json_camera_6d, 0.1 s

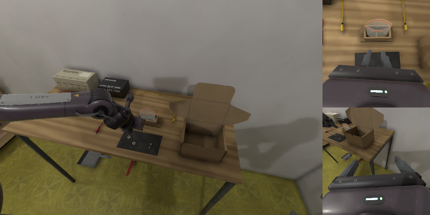R 412 273 397, -30 -33 89, 94 -27 21, 110. L -107 78 679, 20 23 95, 94 22 -25, 28. Base. Head 13 44. Camera 617, 0 -72 -70
{"right": {"position": [0.412, 0.273, 0.397], "rotation": [-0.174, -0.902, -0.395, 0.939, -0.273, 0.210], "gripper": 0.110}, "left": {"position": [-0.107, 0.078, 0.679], "rotation": [0.265, -0.949, 0.170, 0.944, 0.219, -0.248], "gripper": 0.028}, "base": [0.000, 0.000, 0.000], "head": [0.225, 0.769]}

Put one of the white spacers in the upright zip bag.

{"right": {"position": [0.412, 0.273, 0.397], "rotation": [-0.175, -0.902, -0.394, 0.939, -0.273, 0.209], "gripper": 0.110}, "left": {"position": [-0.119, 0.107, 0.672], "rotation": [0.252, -0.968, 0.022, 0.934, 0.237, -0.268], "gripper": 0.028}, "base": [0.000, 0.000, 0.000], "head": [0.225, 0.769]}
